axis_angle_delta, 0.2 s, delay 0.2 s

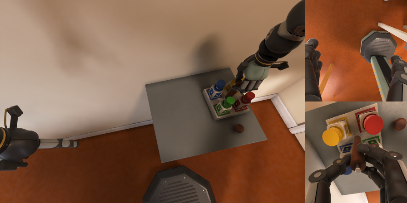R 527 -320 177, 1 1 -100, -98 19 -1, 21, tips 0 -17 144, 23 11 145, 0 22 147, -23 11 145. L 412 380 278, 0 0 -100, 0 -100 0, 126, tips 0 76 145, 23 -74 147, 0 -74 147, -23 -74 147. Base. Camera 295 65 707, 41 -4 -91, -22 -97 -6

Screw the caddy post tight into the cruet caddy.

right position: -0.3 -0.2 -0.1; rotation: 0.00 0.01 -1.00 52.7; gripper: 0.6; thumb: 0.0 1.0 -0.3; index: 0.0 0.0 0.0; middle: 0.0 -1.2 -0.3; ring: 0.0 0.0 0.0
left position: 0.0 0.0 0.0
base: 0.0 0.0 0.0
